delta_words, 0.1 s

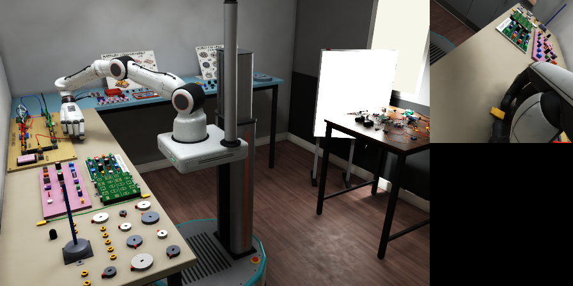R -699 667 1651, 0 100 -4, 46 -4 -89, 13, tips 24 42 155, 24 92 157, 9 61 105, -14 57 94, -30 55 85. Base. Camera 1516, -1 39 92, 100 2 0

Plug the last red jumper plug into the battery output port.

R right 0 close 2t500502500i500497500m500500500r500500499l501500499 B500500500
